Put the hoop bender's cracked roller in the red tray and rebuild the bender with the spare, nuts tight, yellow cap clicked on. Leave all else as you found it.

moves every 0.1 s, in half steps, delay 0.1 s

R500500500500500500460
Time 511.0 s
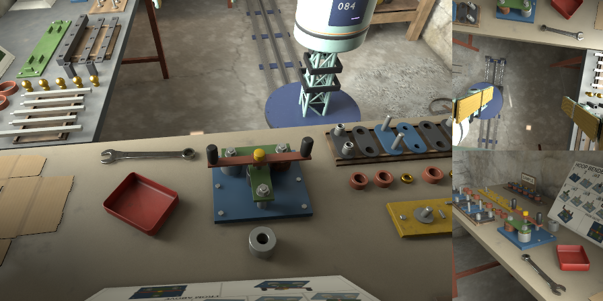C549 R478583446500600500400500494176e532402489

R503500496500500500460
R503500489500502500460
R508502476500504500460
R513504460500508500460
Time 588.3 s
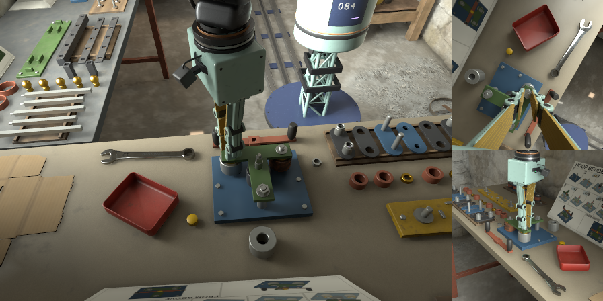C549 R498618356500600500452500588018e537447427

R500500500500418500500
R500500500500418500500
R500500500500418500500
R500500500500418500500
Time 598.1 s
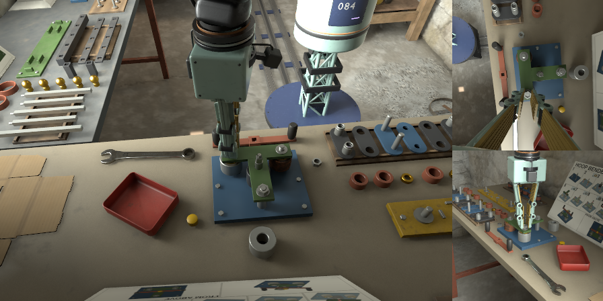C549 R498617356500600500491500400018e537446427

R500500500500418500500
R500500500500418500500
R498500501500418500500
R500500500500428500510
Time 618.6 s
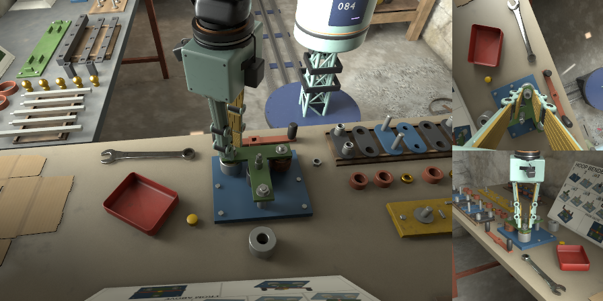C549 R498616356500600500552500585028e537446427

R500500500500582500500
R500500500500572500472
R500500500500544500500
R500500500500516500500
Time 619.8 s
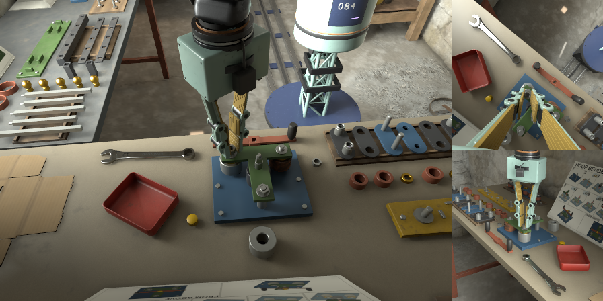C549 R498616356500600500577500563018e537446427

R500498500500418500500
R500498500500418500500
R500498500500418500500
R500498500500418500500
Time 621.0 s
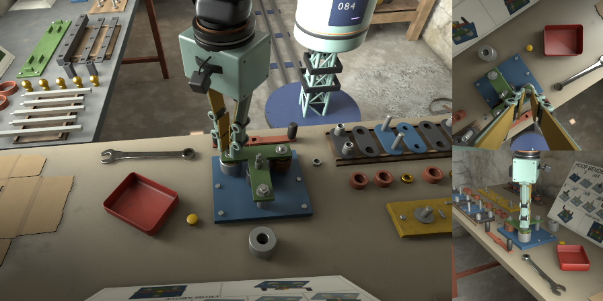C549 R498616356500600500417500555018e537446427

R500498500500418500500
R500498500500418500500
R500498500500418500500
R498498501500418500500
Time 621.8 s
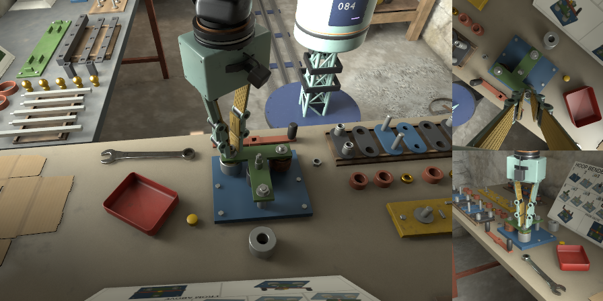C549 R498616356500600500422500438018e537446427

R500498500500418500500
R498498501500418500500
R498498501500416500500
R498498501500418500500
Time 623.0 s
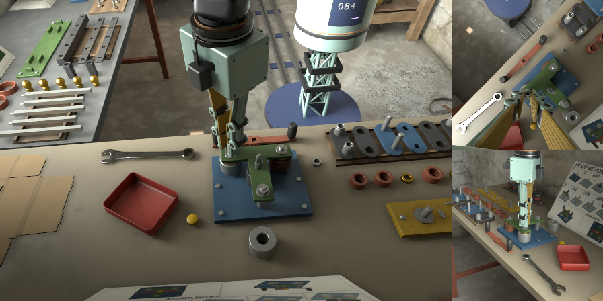C549 R498615356500600500566500424018e537445428

hold
hold
R500494500500502500500
R500486500500510500500
R495476498500534500500
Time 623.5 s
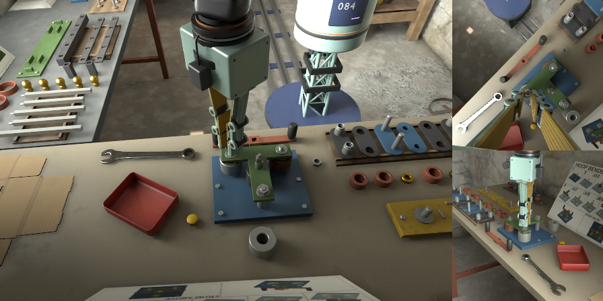C549 R498615356500600500565500424018e537445428

R487472497500560500500
R479482498500574500500
R471496497500576500500
R468508494500576500500
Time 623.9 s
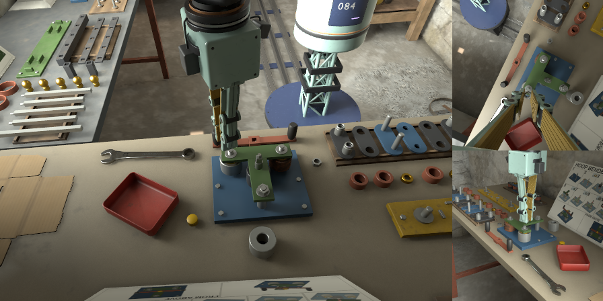C549 R495610356500600500531500405018e537443430

R468512494500578500500
R469516496500578500500
R469518496501580502500
R470518495499578503500
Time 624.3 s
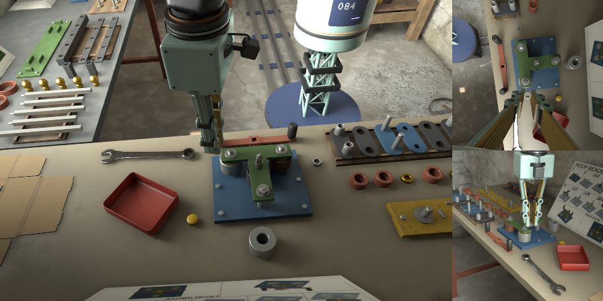C549 R489612355501600501474501403018e532447429

R472520494499578503500
R475522495498578501500
R476524497498578501500
R479526498499578503500
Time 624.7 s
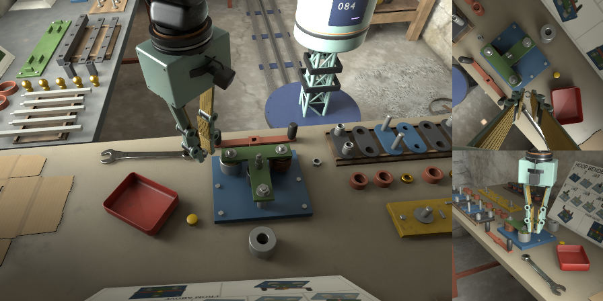C549 R482617353501600500420501440018e527454427

R480528497501578502500
R480528497500578500500
R483530497498578501500
R487534497498578501500
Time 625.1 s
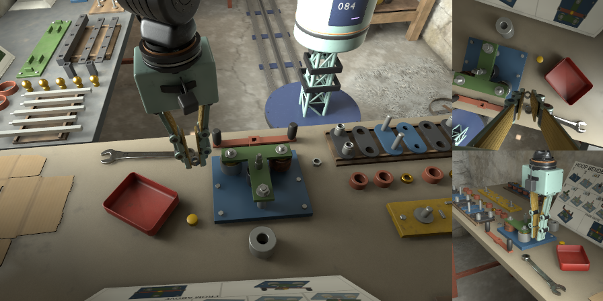C549 R478622353501600501401501488018e525458426

R490534498499576503500
R493538499499560503500
R497542499498540501500
R500534500500520500500
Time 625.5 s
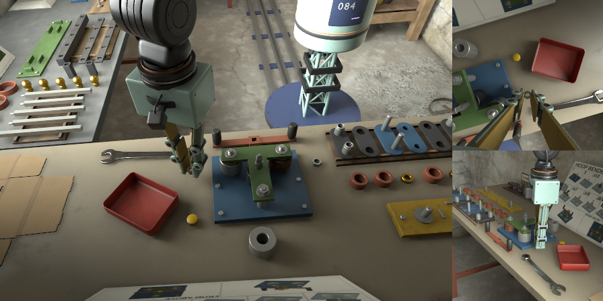C549 R476630353500600500409500540018e522464424

R500520500
R500508500
R500502500498500501500
hold
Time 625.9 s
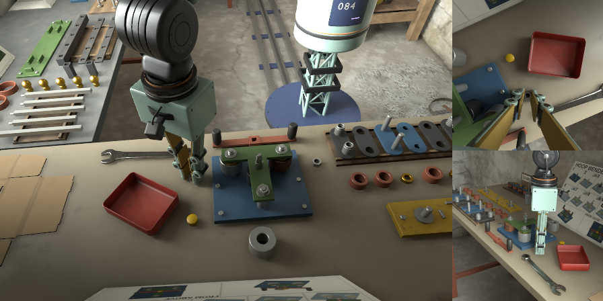C549 R476635352500600500412500548018e521467422

hold
R500502500500500500510
hold
hold
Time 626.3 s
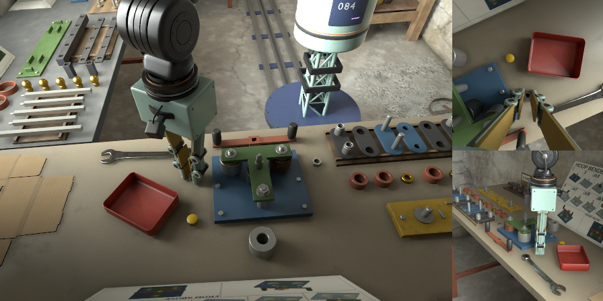C549 R476635352500600500413500549025e521467423

hold
R500498500
R500492500
R500484500
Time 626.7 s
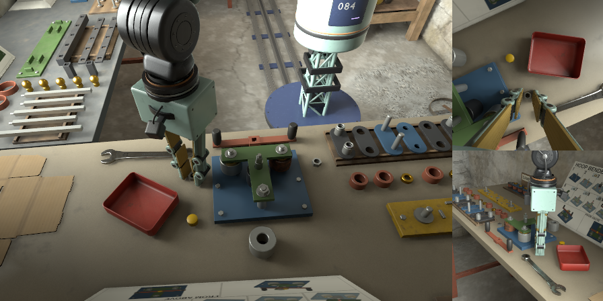C549 R476634352500600500413500549028e521466423

R500466500500504500500
R502452499502510499504
R512442494502534499500
R524446485500560500500
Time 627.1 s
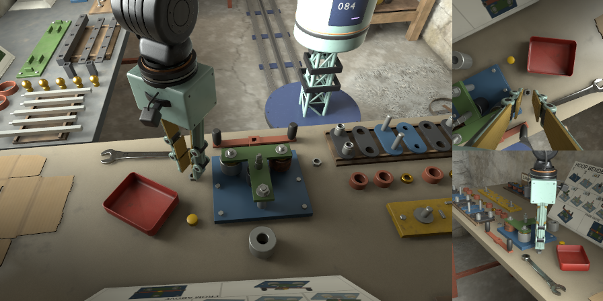C549 R476627352500600500416500554031e523462424

R535456480500574500500
R540464477502576499500
R544474475502576499500
R545474474502576499500
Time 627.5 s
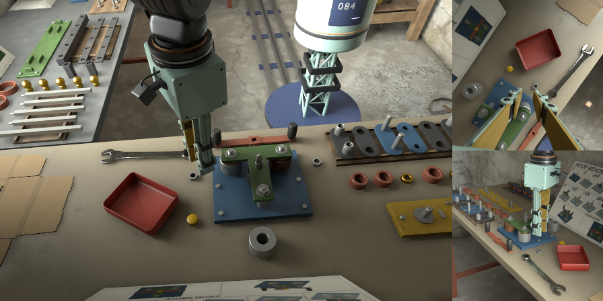C549 R485617347499600500463500593032e530455424

R547474474500576500500
R546480472499576498500
R547482474499574498500
R547480474499576498500
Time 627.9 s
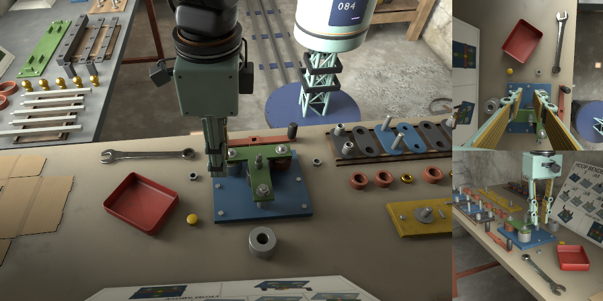C549 R494613342499600500512500599032e536452423

R547480474499576498500
R548480471501576497500
R546482472501574497500
R548484471500574500500
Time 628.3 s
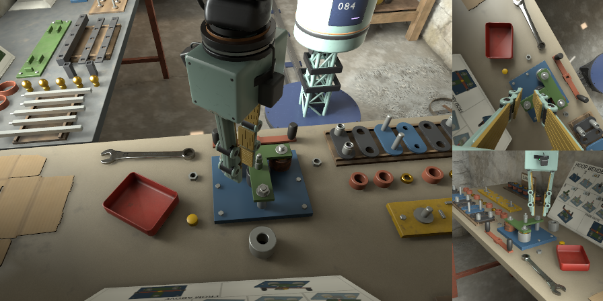C549 R505608336500600500569500573032e544450420

R544494477500574500500
R536516482500570500500
R522538486499566498500
R510550493499560498500
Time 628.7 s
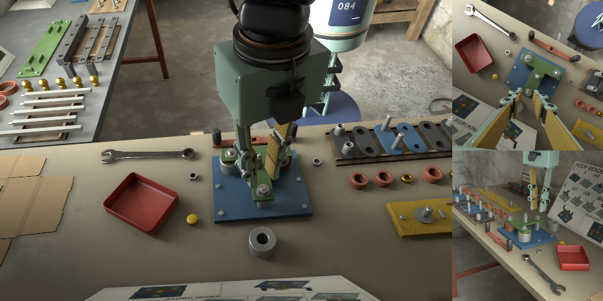C549 R513609332499600501594500534032e548451418

R502546499499546498500
R500532500497524499500
R500516500498506501468
hold
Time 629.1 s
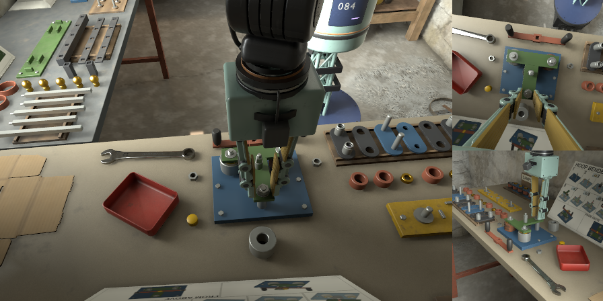C549 R513618332500600500600500506032e548457414

hold
hold
hold
hold
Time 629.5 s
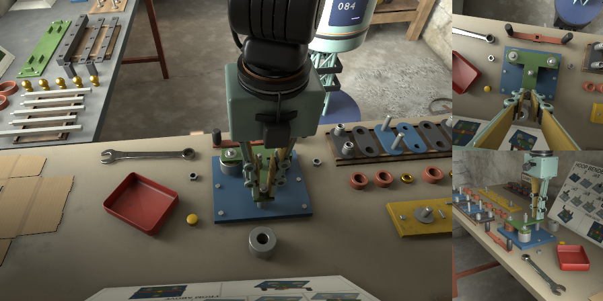C549 R513618332500600500600500507018e548457414

hold
hold
R500500500500466500500
R500500500500432500500
R500500500500416500500
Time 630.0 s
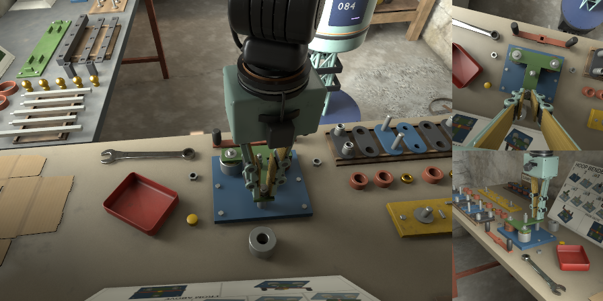C549 R513618332500600500597500523018e548457414

R500498500500418500500
R500498500500418500500
R500498500500418500500
R500498500500418500500
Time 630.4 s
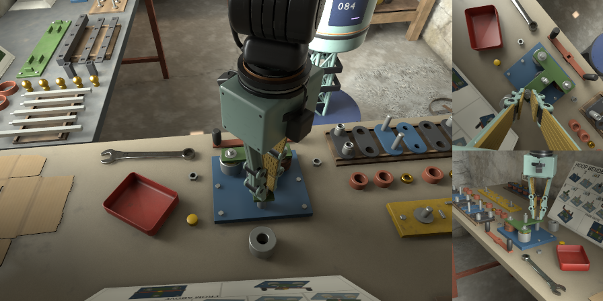C549 R513618332500600500559500581018e548457415

R500498500500418500500
R500498500500418500500
R500498500500420500500
R500498500500420500500
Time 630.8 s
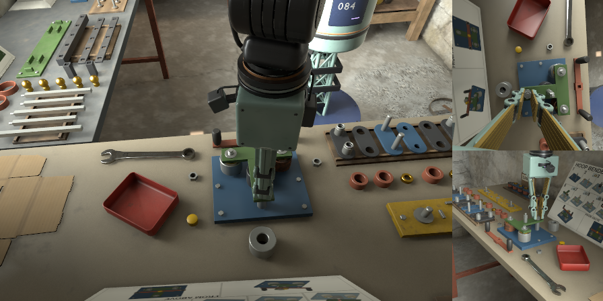C549 R513618332500600500509500600018e548457415

R500498500500418500500
R500498500500418500500
R500498500500418500500
R500498500500418500500
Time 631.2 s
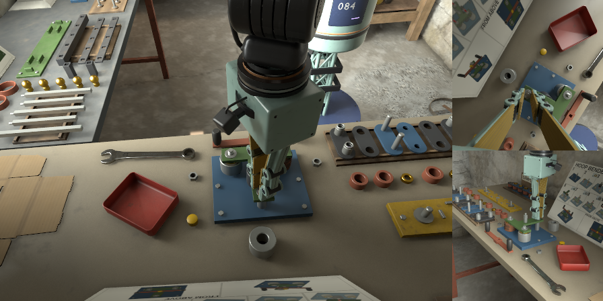C549 R513618332500600500444500583018e548456415

R500498500500418500500
R500498500500418500500
R500498500500418500500
R500498500500420500500
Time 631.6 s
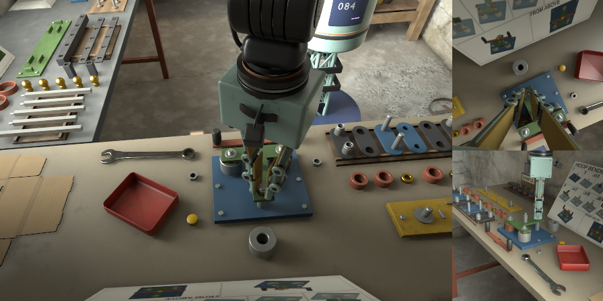C549 R513618332500600500409500542018e548456415

R500498500500418500500
R500498500500418500500
R500498500500418500500
R500498500500418500500
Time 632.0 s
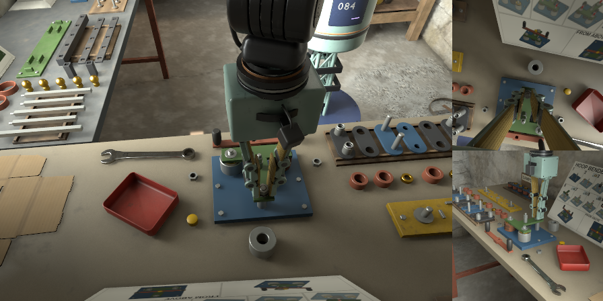C549 R513618332500600500403500474018e548457415

R500498500500418500500
R500498500500420500500
R500498500500420500500
R500498500500418500500
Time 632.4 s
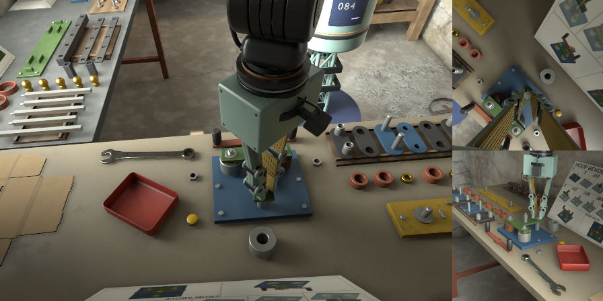C549 R513618332500600500436500423018e548457415

R500498500500418500500
R500498500500418500500
R500498500500418500500
R500498500500418500500
